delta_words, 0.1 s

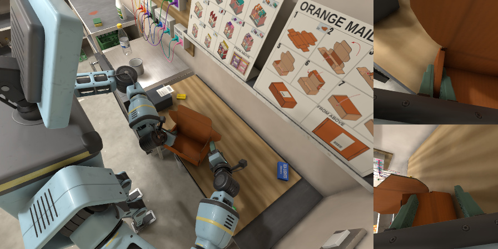R 127 740 365, -2 46 89, 56 74 -36, 68. L -76 792 491, 38 68 63, 85 1 -52, 9. Base. Camera 1713, -1 83 56, 100 1 0

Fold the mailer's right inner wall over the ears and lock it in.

R left 19 down 6 away 12 tipaway 0 close 10 L right 1 down 3 away 1 tipaway 1 close 5 B500500500
